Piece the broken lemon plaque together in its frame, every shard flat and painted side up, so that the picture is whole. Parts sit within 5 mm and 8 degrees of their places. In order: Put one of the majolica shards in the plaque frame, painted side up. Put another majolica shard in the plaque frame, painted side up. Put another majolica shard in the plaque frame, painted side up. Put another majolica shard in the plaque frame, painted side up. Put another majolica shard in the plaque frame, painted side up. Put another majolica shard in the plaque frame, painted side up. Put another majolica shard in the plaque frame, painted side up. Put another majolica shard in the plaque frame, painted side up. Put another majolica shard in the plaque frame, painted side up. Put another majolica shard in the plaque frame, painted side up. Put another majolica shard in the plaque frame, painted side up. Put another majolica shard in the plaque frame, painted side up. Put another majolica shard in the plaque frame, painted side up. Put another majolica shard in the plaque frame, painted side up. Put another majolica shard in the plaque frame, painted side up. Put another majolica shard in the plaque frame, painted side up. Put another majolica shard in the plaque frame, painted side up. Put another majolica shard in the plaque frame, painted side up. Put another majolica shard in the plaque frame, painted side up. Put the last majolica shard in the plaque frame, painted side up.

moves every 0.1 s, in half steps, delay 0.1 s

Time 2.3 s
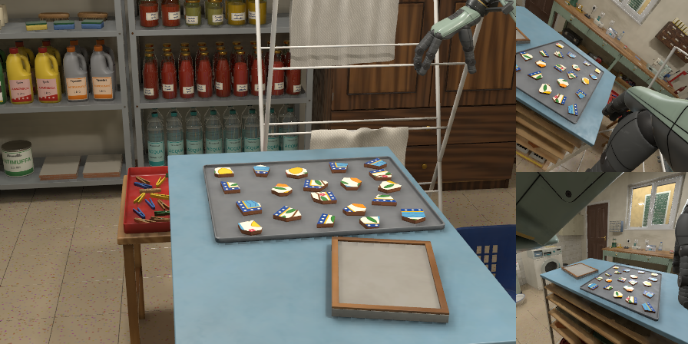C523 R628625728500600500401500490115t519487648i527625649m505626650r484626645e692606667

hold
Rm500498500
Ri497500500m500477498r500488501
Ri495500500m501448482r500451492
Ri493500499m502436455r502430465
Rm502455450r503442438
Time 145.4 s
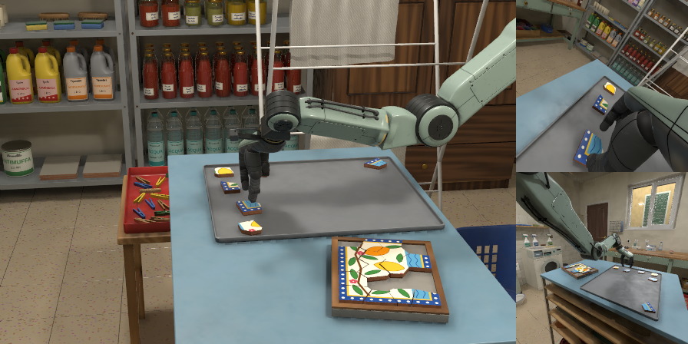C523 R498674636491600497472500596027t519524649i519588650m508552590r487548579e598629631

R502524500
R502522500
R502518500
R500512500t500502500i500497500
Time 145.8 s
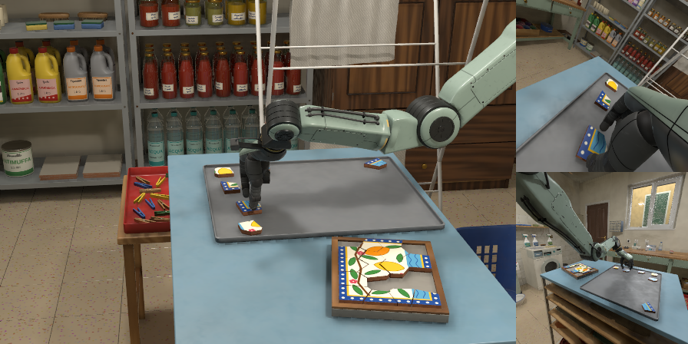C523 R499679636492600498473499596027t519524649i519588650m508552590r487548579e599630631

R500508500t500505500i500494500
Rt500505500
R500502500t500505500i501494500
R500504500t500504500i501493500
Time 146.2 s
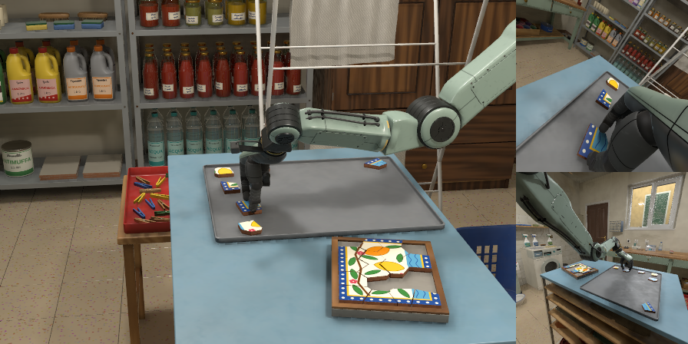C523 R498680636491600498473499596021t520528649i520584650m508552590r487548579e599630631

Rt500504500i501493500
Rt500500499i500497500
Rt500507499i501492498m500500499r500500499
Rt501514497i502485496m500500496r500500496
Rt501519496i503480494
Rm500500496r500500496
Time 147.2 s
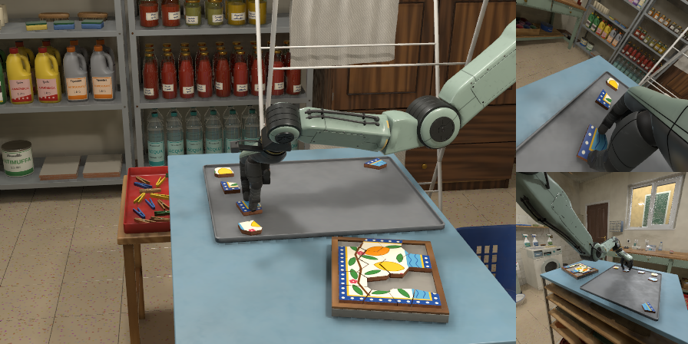C523 R498680636492600498473500596019t519529649i520581651m508552583r487549573e599630631

R520464487500484500500t502519495m500500496r500501497
R532468481500472500500
R539472475502464500500m500501497r500501497
R547480471502458498500
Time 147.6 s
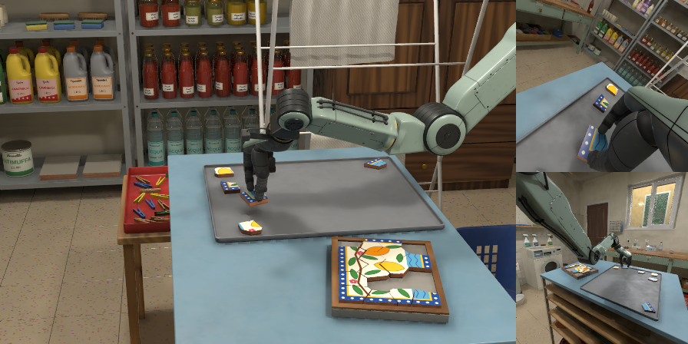C523 R502672633492600497461499592019t519529649i520581651m508552578r487550570e604635631

R555488465500450498500
R561494462498444500500m500501499r500501499
R569498456498436500500
R579500450500428498500
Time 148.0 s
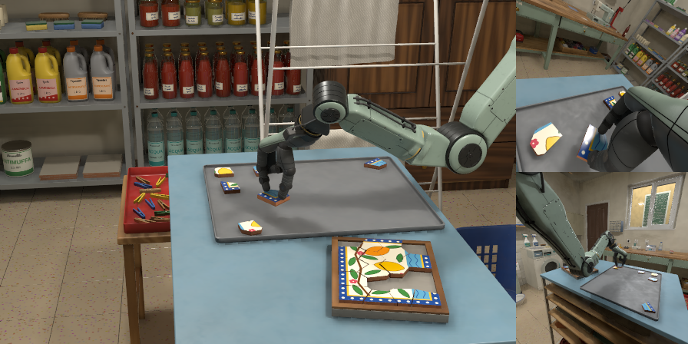C523 R514669626493600495430499571020t519529649i520581651m508554576r487551568e618647633

R585500444500422498500
R587502442498420498500
R589502442498418498500
R589500444498418498500
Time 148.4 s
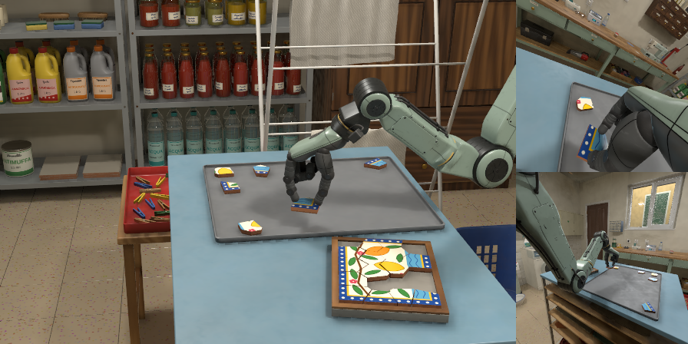C523 R533668614497600493402499522020t519529649i520581651m508554576r487551567e635657638

R587500444498418498500
R587502442498418496500
R586502440498420496500
R586500440498420496500
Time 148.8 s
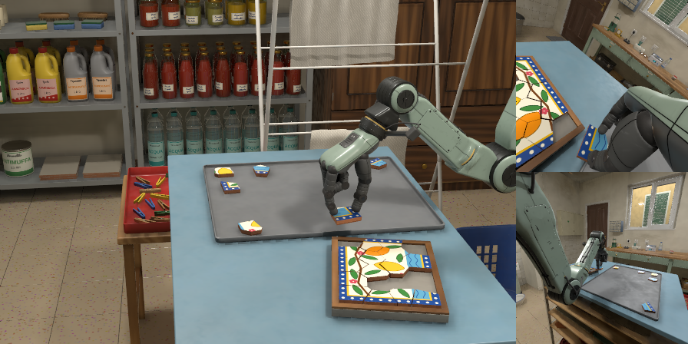C523 R553668602502600494408499460020t519529649i520581651m508554576r487551567e645661642

R587500442498418496500
R589500442498418496500
R581504446498424496500
R571508452498434496500
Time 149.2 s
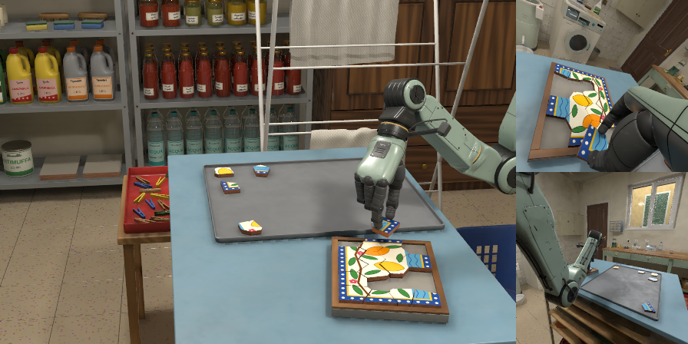C523 R572668589506600496448500415020t519529649i520581651m508554576r487551567e647661642

R553512463500450496500
R533514475500468496500
R518512488498482496500
R506506496
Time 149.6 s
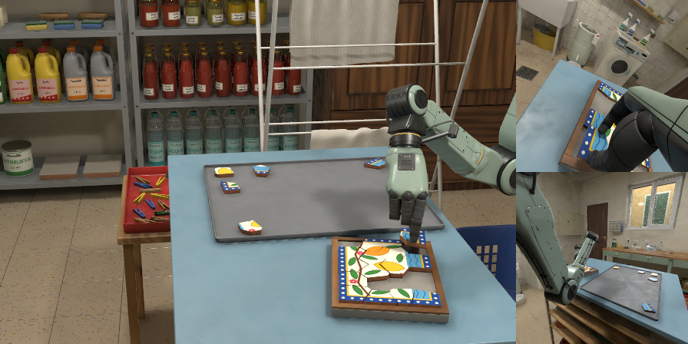C523 R584671581507600499484501401020t519529649i520581651m508554576r487551567e646661639

hold
hold
hold
R496502498500502494500
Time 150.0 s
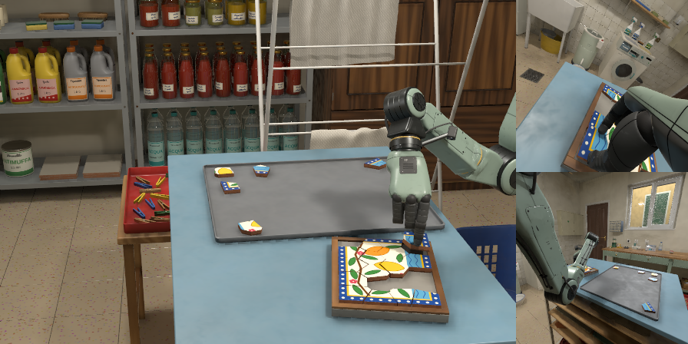C523 R585672581508600499487500401020t519529649i520581651m508554576r487551567e646661640

R494502498498502488500
R496502498
R498506500500500496500
R502508500
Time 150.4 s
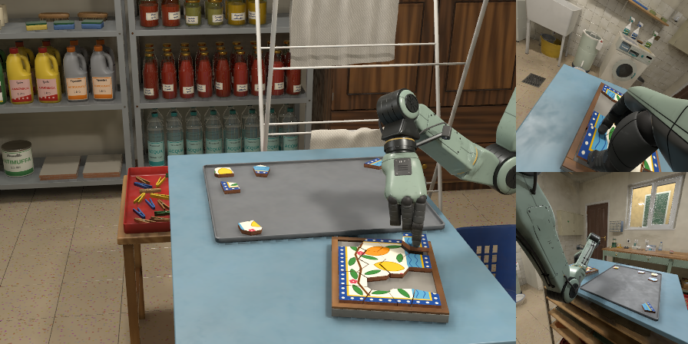C523 R585672580514599498486500401020t519529649i520581651m508554576r487551567e644660639

R502510500
R500510500
R500510500
R500510500
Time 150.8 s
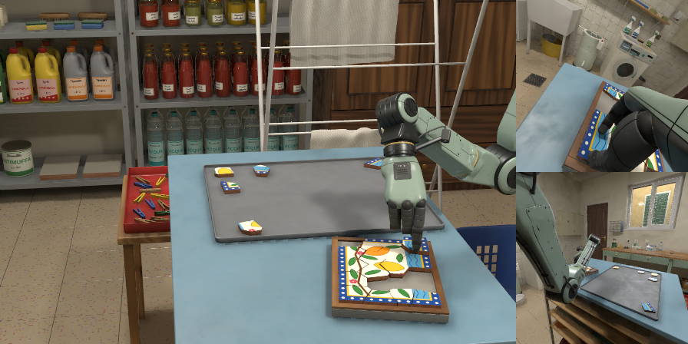C523 R585674580515599498486500401020t519529649i520581651m508554576r487551567e645661639

R500508500
hold
hold
hold
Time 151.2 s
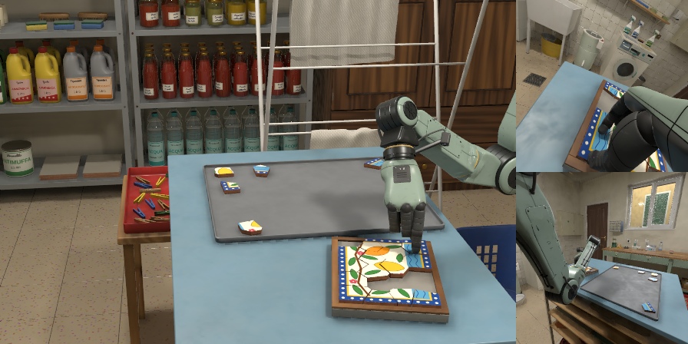C523 R585676580514599498486500401020t519529649i520581651m508554576r487551567e646661640

Rt502517496i503483495m500500501r500500501
Rt501510498i501491498m500499506r500498505
Rt501502499i500501499m500500507r500497508
Rt500499500i499504500m500499506r500499507
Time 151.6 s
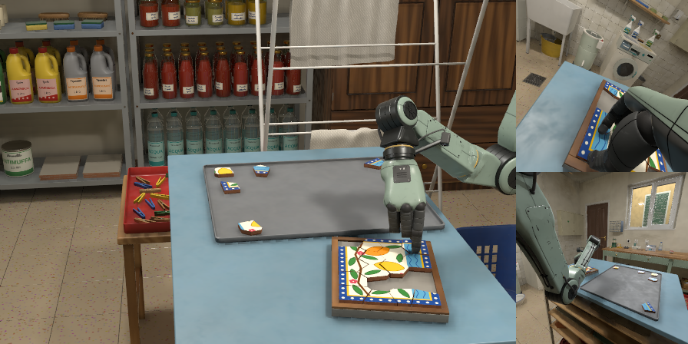C523 R585676580514599498486500401019t519529649i520581651m508553580r487550570e646661640

Rt500498500i499504500r500499507
Ri499503500m500500503r500500505
hold
Rm500500503r500500501
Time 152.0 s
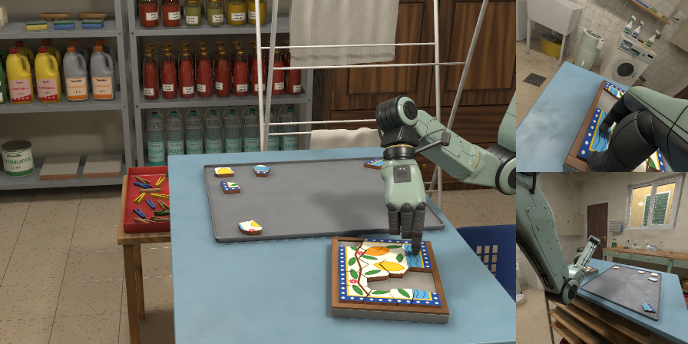C523 R585676580514599498486500401023t519527649i520585650m508553585r487549579e646661640

R500494500
R500482500i500499500m500500503
R496474506500502500500t500502500i500498500m500500503
R486472514500506500500t500506499i501494499m500500501r500500499
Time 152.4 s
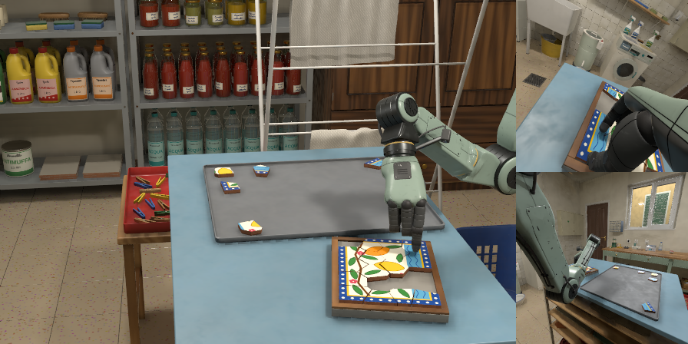C523 R585673580514599498486500401023t519527649i519586650m508553588r487549580e645661639

R473480529500510500500t500502500i500498500m499500501r500500501
R453490547500514500500
R436498568500520500500m500500501r500500501
R422502582500526500500t500499500
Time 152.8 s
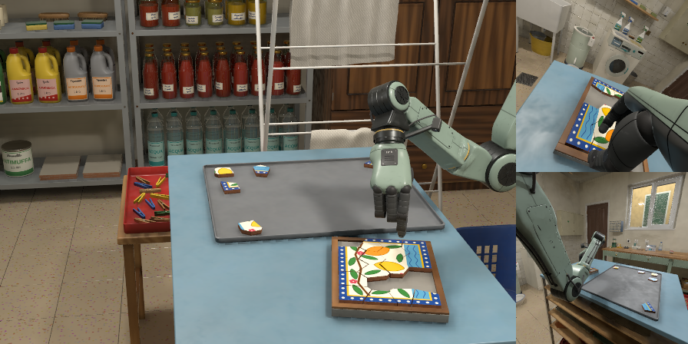C523 R577670588514599496477500403019t519530649i520583650m508553589r487549580e641660641

R414502590502530502500
R412500592502532502500
R414500592502530502500
R414498590502530502500
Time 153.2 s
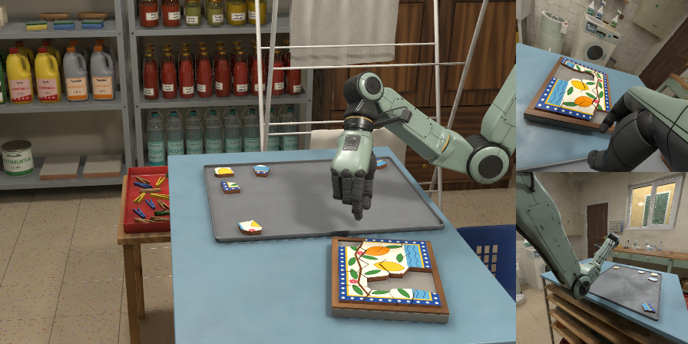C523 R558670608513599493456499410020t519529649i520583650m508553589r487549580e634657647

R412500592504530504500
R412500592504530504500
R412500590502530502500
R412500592502532502500
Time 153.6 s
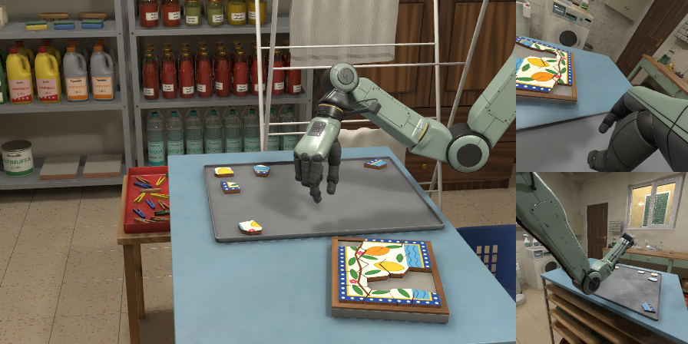C523 R538670628510599492437500422020t519529649i520583650m508553589r487549580e625653653

R412500592504532504500
R412500590504530504500
R412498590504530504500
R412498590504530504500
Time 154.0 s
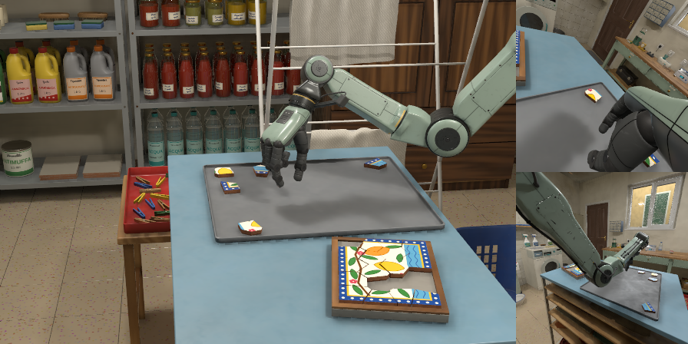C523 R519670648508599491421501439020t519529649i520583650m508553589r487549580e615646661

R412500590504530504500
R412500590504532504500
R414500588504530504500
R418498584502528504500
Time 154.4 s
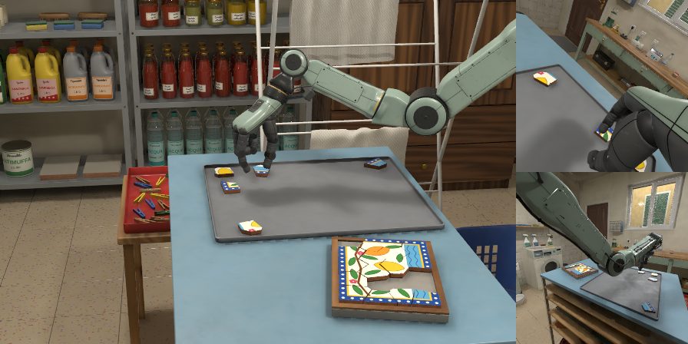C523 R499670667505599491409501459020t519529649i520583650m508553589r487549580e604636668

R426500576502526504500
R438508566504522504500
R447514553504520502500
R459514539502516502500
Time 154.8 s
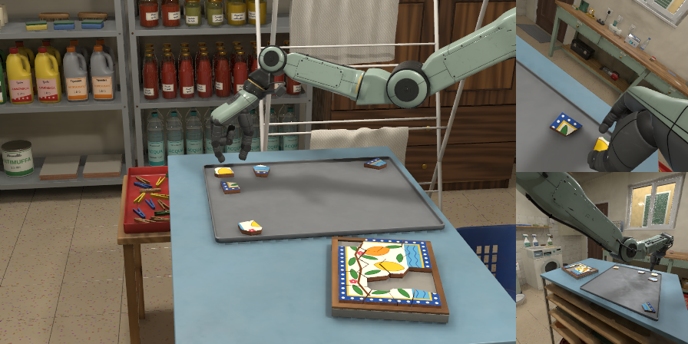C523 R484671683504600491403501476020t519529649i520583650m508553589r487549580e593621675

R471514527502510504500
R486512512
hold
R498502498
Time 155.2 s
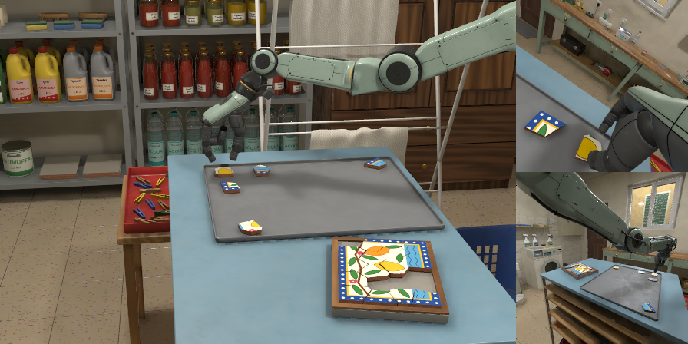C523 R479674689502600491402501482020t519529649i520583650m508553589r487549580e588612678

hold
hold
R500510500500502500500
R502520500
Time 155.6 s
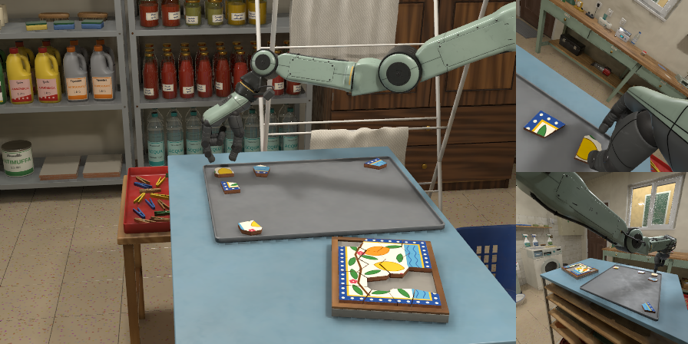C523 R479674688502600492402500482020t519529649i520583650m508553589r487549580e589612678

R502524500500502502500
R500524500
R500520500
R500512500t500502500i500498500
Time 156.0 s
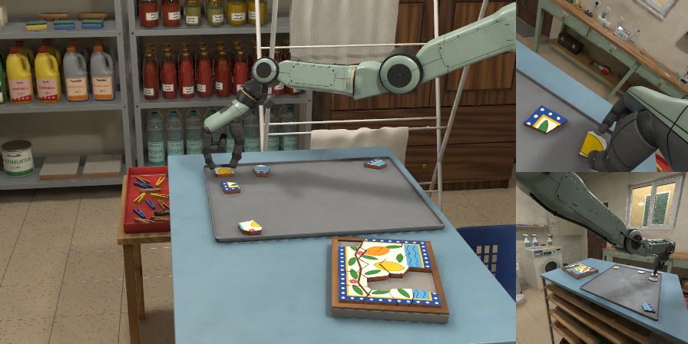C523 R479679688501600491401499483020t519529649i520583650m508553589r487549580e589613678

R500506500t500505500i501494500
R500504500
Rt500505500i501494500
R500504500t500505500i501494500
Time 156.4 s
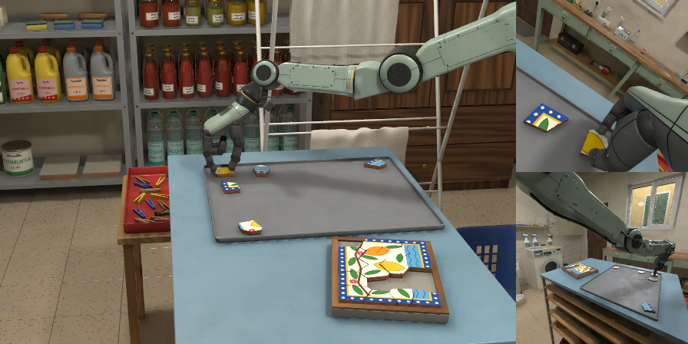C523 R479680688501600492401499483014t520533649i521579650m508553589r487549580e589613678

Ri500494500
Rt500504500i501494500
Rt500504499i500495499r500500499
R502506500t501511497i502489496m500500497r500500497
Rt502517495i503483494m500499496r500500496
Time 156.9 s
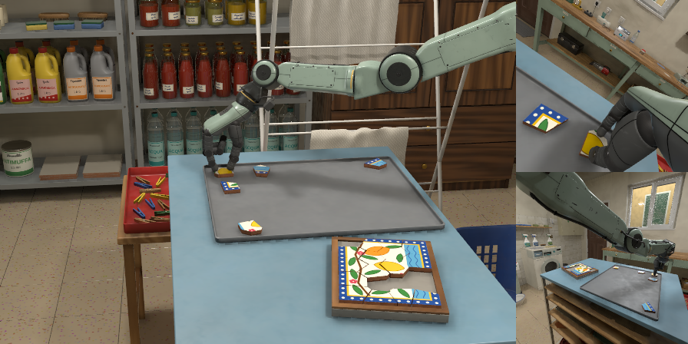C523 R479680688500600492401499483010t520535649i521575651m508553590r487549580e589612678

Rt502519494i503481493
R502502500m500500496r500500497
R502490500m500500496r500500497
R502474498t502516496i503484495m500500496r500500497
